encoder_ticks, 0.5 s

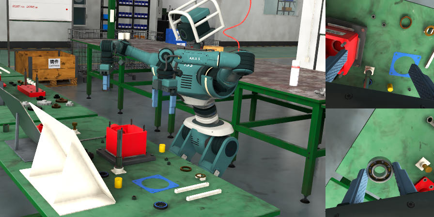R joints 123 70 -109 120 -74 96 -91, 366 -301 217, 0 0 -100, 65 76 0, 45. L joints 134 58 -123 103 113 -91 39, 431 307 247, 0 -1 -100, 1 100 -1, 110. Torso joints 351. Base. Camera 1444 1732 654, -56 -79 -23, -82 57 6
3451,2845,813,3414,1210,3136,1015,45,3571,2708,652,3223,3332,1017,2488,110,351,0,0,2048

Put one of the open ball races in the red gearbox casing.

3452,2845,814,3414,1211,3137,1016,36,3572,2710,652,3225,3332,1017,2488,110,351,5,31,2136
